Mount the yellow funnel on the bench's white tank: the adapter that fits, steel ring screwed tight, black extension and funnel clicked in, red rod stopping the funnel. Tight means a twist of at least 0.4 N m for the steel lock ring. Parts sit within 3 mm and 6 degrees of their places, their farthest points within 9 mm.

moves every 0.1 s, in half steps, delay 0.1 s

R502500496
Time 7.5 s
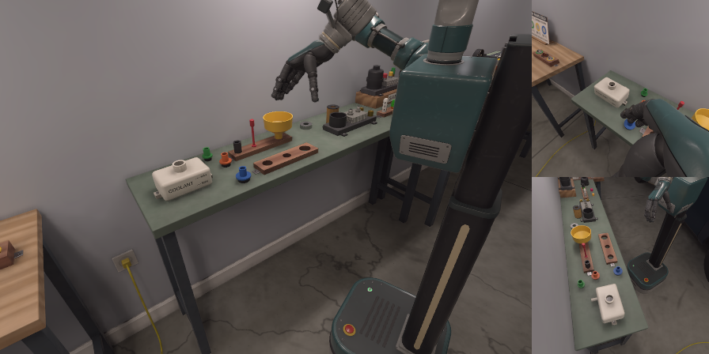C533 R518561436475587457421508561096t515488623i521606624m504606625r487607622l472604602e571529520

hold
Ri501500500r500489501l500498501
Ri502500500m501500500r500458494l502476507
R499500497i502500500m502500500r502437467l506446496
Rm502500500r503451448l507440468
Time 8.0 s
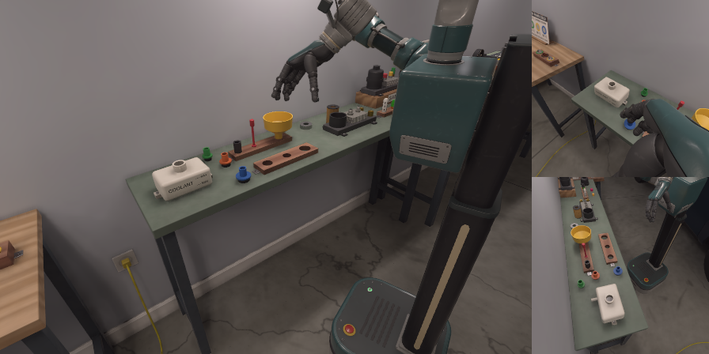C533 R519561436475587457421508561096t515488623i523605624m505606625r487575620l473588608e571529520

Rl505463455
Rl501490466
Rl500500486
Rr500500495l500501494
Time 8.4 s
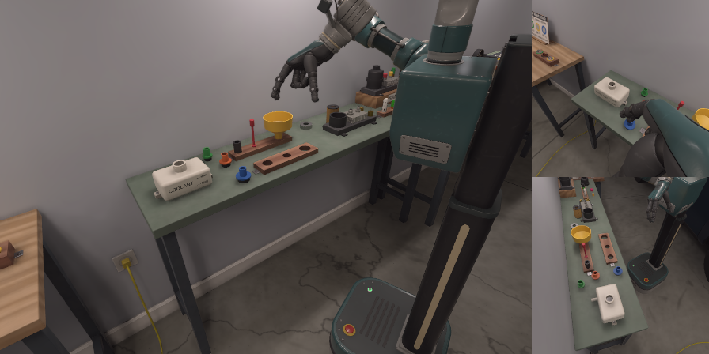C533 R518561436475587457421508561096t515488623i523606624m506606625r490540571l478538564e571529520

B502503500
B506512500
B511525500
B516538500
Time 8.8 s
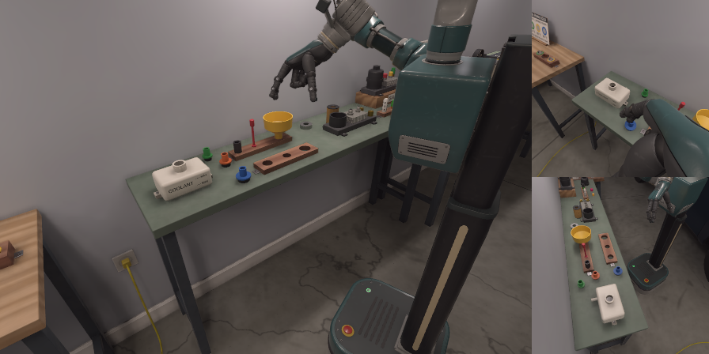C533 R516560435475587457422508561096t515488623i523606624m506606625r490540566l479539560e569529519

B521548500
B524554500
B525557500
B525557501
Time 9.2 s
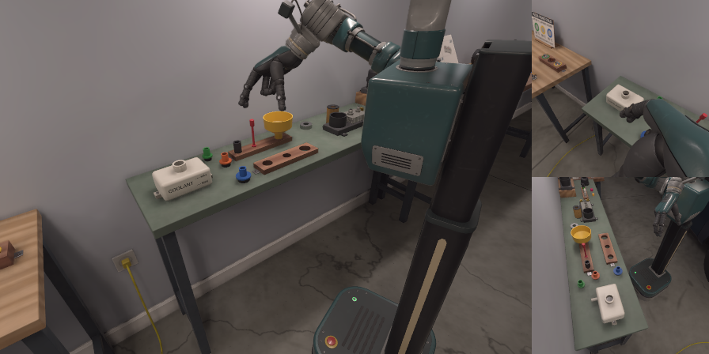C533 R495561423476587457421508561096t515488623i523606624m506606625r490540566l479539560e551529508

B524554500
B522549500
B518541500
B514531500
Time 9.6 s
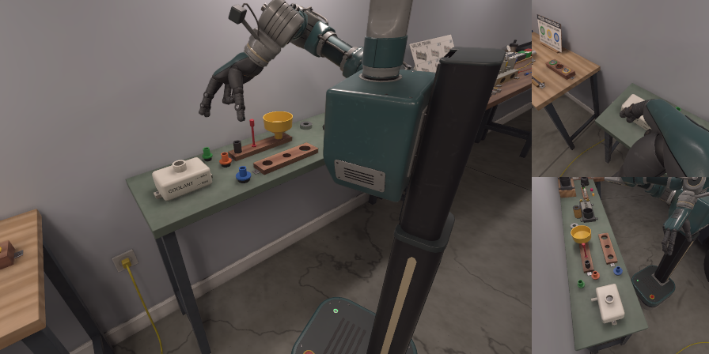C533 R474561410476587457422508561096t515488623i523606624m506606625r490540566l479539560e529529496

B508518500
B503507500
hold
hold
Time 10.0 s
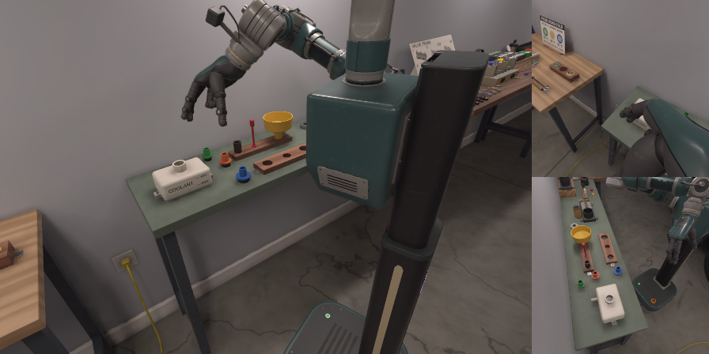C533 R467561406476587457421508561096t515488623i523606624m506606625r490540566l479539560e520529490

hold
hold
hold
hold
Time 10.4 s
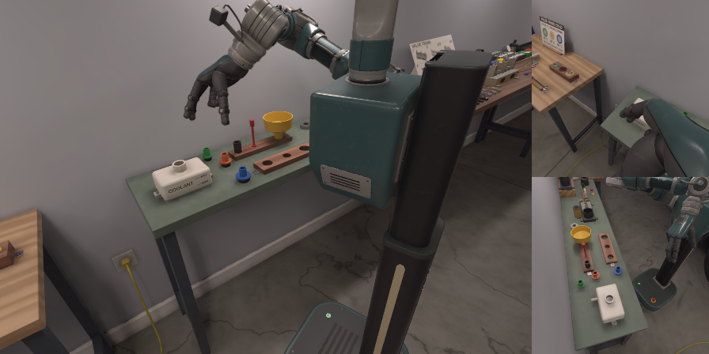C533 R468561407475587457421508561096t515488623i523606624m506606625r490540566l479539560e520529491

hold
hold
R499500497
R496498498497500501500
R488494501493498501500
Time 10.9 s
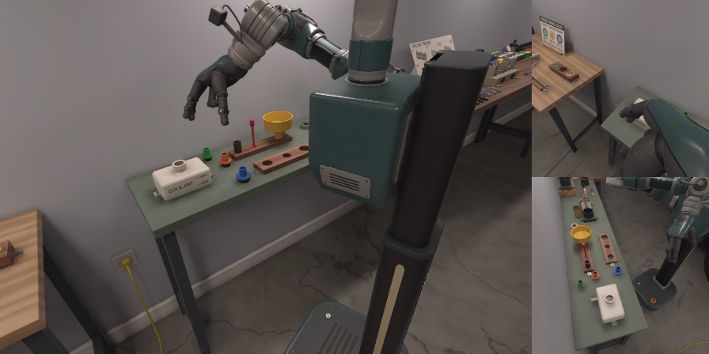C533 R468561407475587457421508561096t515488623i523606624m506606625r490540566l479539560e520529491

R481490507489496504500e502536519
R472488513487496505500e502550525
R465488523481498507500e504564529
R458488533481498509500e511572534
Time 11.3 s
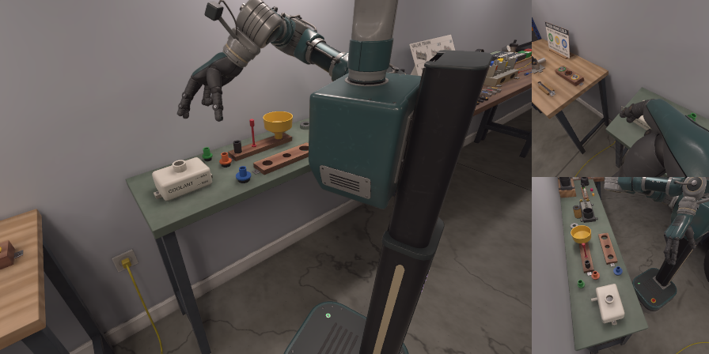C533 R464559408475583450420511559096t515488623i523606624m506606625r490540566l479539560e521535494

R451490548479500512500e519580535
R446494563478504514500e525592536
R443502579478506514500e530600531
R444514595481510513500e537606528
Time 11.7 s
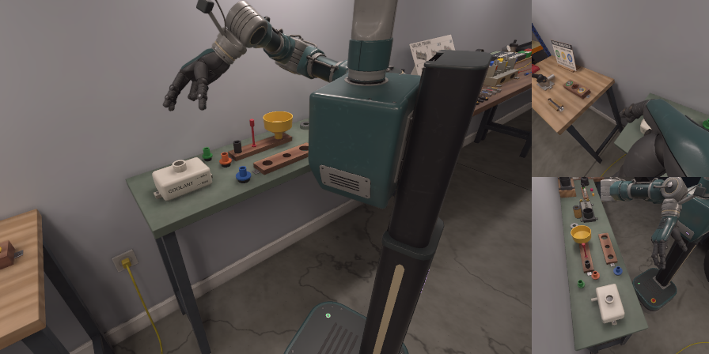C533 R453556419468572438419514557096t515488623i523606624m506606625r490540566l479539560e524552501

R446528612485514513500e544602523
R452542626490518513500e553606518
R463556637492520512500e562602513
R474572642498522510500e570594511
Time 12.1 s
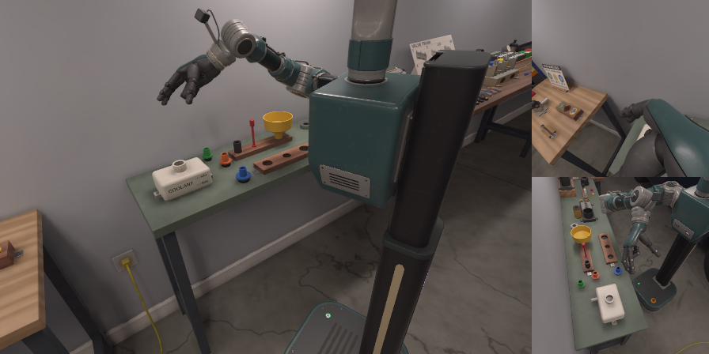C533 R441562443456561434423513563096t515488623i523606624m506606625r490540566l479539560e533574506

R486584644503524508500e573584505
R500592641507524503500e573576499
R513596634509522500500e573566494
R524594624512522497500e570554493
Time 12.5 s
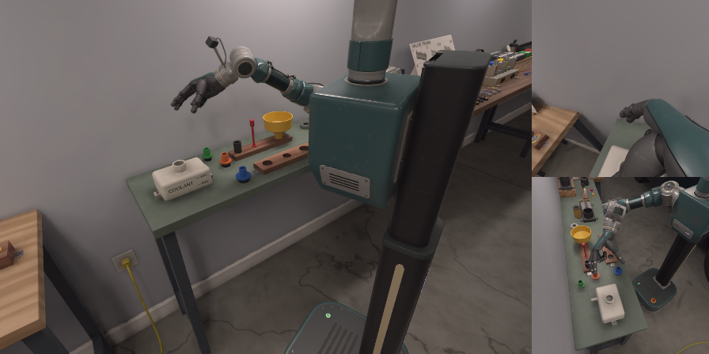C533 R438579475443559443434509575096t515488623i523606624m506606625r490540566l479539560e548592508

R530590611513520495500e565546493
R535582596513516495500e557536491
R534570578512514493500e550528492
R531556561511510494500e538518494
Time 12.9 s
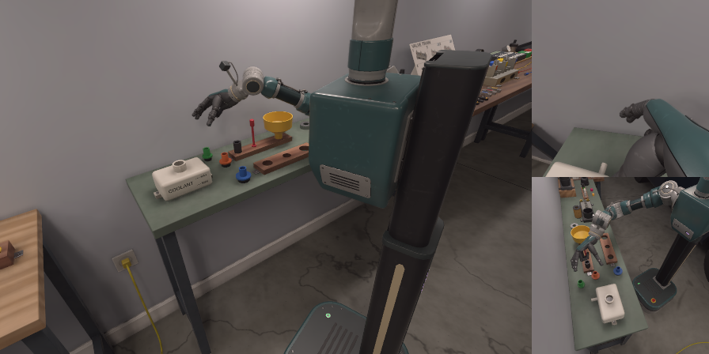C533 R444599500438565456445504583096t515488623i523606624m506606625r490540566l479539560e563602506

R524542542509508495500e529514494
R519526526506506496500e520508496
R509510509
hold
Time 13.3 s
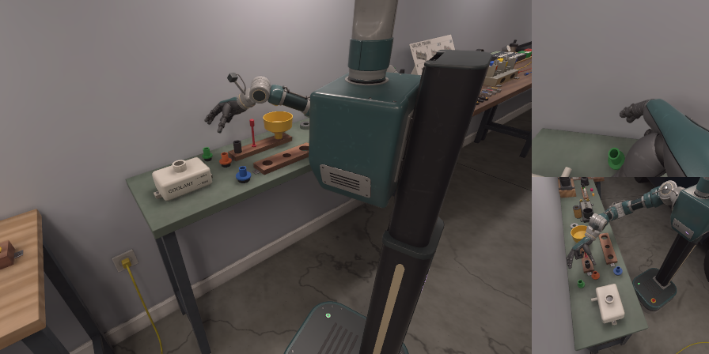C533 R449609511438570464450500587096t515488623i523606624m506606625r490540566l479539560e569605505

hold
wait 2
R500498496
R501496494
hold
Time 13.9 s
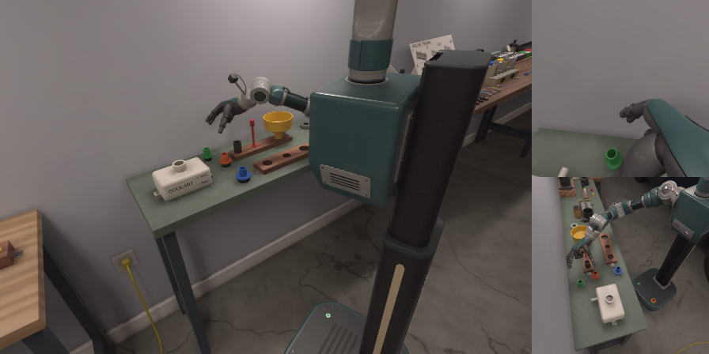C533 R449609511439571465450500587096t515488623i523606624m506606625r490540566l479539560e570606505

hold
hold
R505486494t500505501i500491501m500494500
R511468492t500511501i500486501m500489500
R518442486t500511501i501487500m500488500
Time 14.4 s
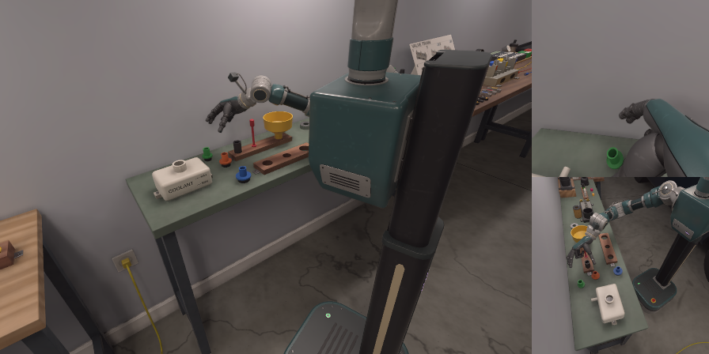C533 R450607510439571465450500587095t515491624i523599625m506603625r490540566l479539560e570605505

R525420481t500513500i501489500m500488500
R528406478t500512500i500488500m500488500
R525412479t500512500i500487500m500488500
R507458490t500512500i500490500m500488500
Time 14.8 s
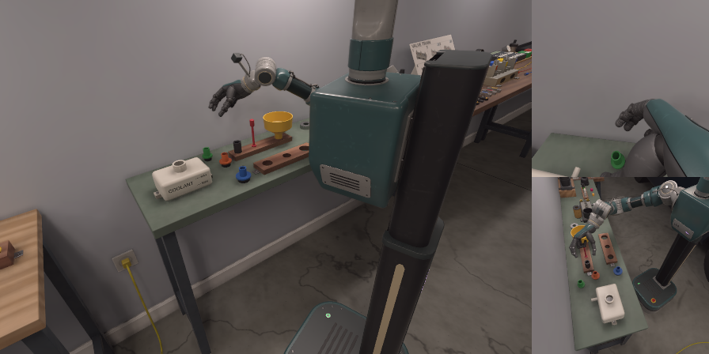C533 R455590507438570465451500587062t515507624i524583625m506586625r490540566l479539560e569600508

R484514501t500510500i500495500m500493500
R469562510t500503500i500497500m500495500
R465586513t500503500i500499500m500497500
R466594517i500498500
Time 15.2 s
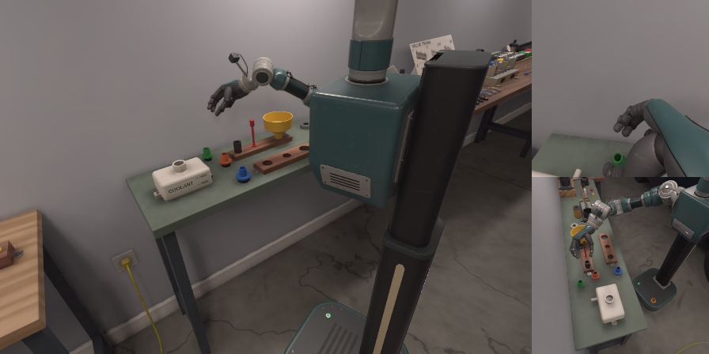C533 R452595508439571465450500587044t515517624i524575625m506577625r490540566l479539560e567600508

R467594518t501511498i499494499m500494498r500501498l500500498e498530481
R469592514t500502500i500499500m500499500r500501500l501500500e495528482
R472586513t500498500i500502500
R478564510r500500501l500500501
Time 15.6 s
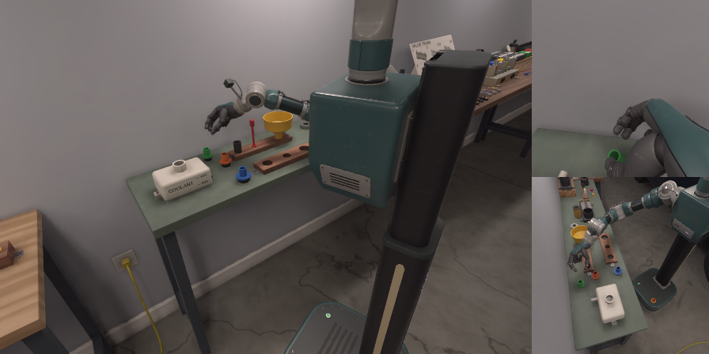C533 R445616512439571464450500587035t516522624i523572625m506573625r490541566l479539559e566607503

R486540507
R495516502
hold
hold
